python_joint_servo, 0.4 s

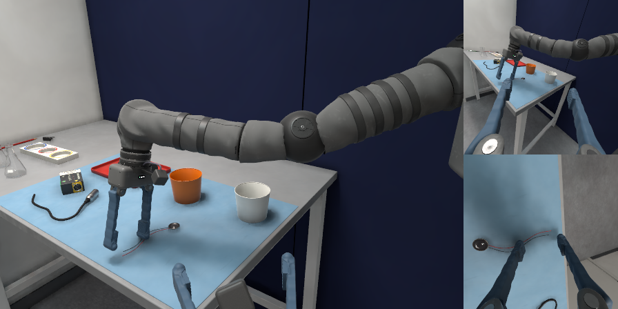R joints 64 -18 35 40 11 -111 55, 730 -103 32, 11 24 -96, 40 88 26, 74. L joints 1 31 1 115 -94 78 -84, 455 137 167, 27 -96 -7, -96 -27 2, 124. Camera 399 485 464, 15 -92 -36, -99 -16 -1
right.servo_j([1.116, -0.319, 0.615, 0.704, 0.194, -1.936, 0.957])
right.gripper.move(0.074)
left.servo_j([0.017, 0.545, 0.015, 2.011, -1.638, 1.355, -1.461])
left.gripper.move(0.124)

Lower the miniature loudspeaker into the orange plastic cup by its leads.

right.servo_j([1.111, -0.318, 0.618, 0.715, 0.196, -1.943, 0.952])
